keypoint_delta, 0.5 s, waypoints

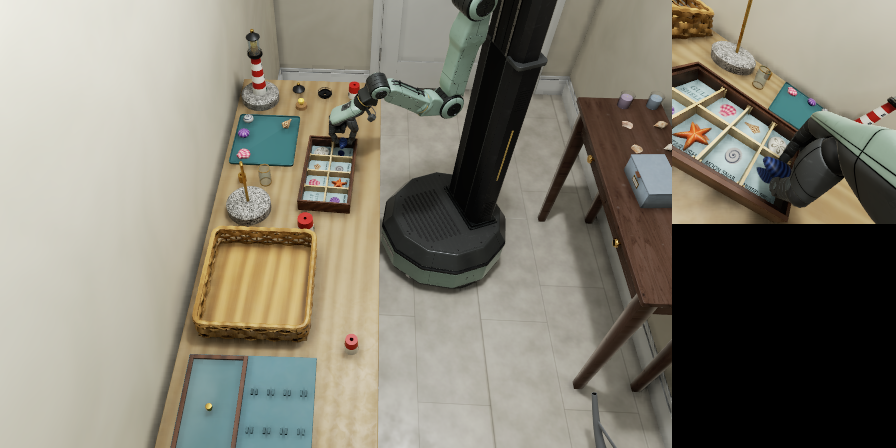R 21 1444 1528, 4 100 -3, -99 4 14, 13, tips 20 33 149, 20 78 150, 8 53 86, -13 49 76. Base. Camera 1522, 0 79 62, 100 0 0

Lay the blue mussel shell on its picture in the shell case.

R500515499486500503512499499t500503499i500497499m500500501r500500500 B500500500
